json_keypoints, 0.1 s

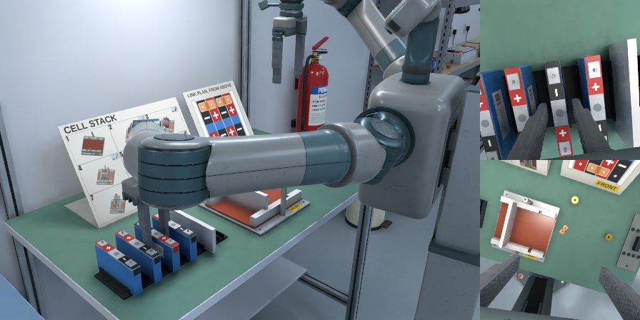R 431 -100 1227, 0 0 -100, 0 -100 0, 128. L 505 419 921, 0 0 -100, -16 -99 0, 40. Base. Camera -142 1063 1510, 49 -77 -40, -84 -54 1
{"right": {"points": [431.2, -99.8, 1347.4, 430.9, -25.9, 1227.3, 430.9, -173.9, 1227.5]}, "left": {"points": [505.6, 419.6, 1040.6, 500.4, 390.0, 920.7, 509.9, 448.8, 920.6]}, "base": [0.0, 0.0, 0.000]}

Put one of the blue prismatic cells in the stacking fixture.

{"right": {"points": [431.1, -100.0, 1347.5, 430.7, -26.0, 1227.6, 430.8, -174.0, 1227.5]}, "left": {"points": [505.3, 419.8, 1026.3, 500.6, 390.3, 906.4, 510.0, 449.1, 906.3]}, "base": [-0.1, 0.1, 0.000]}
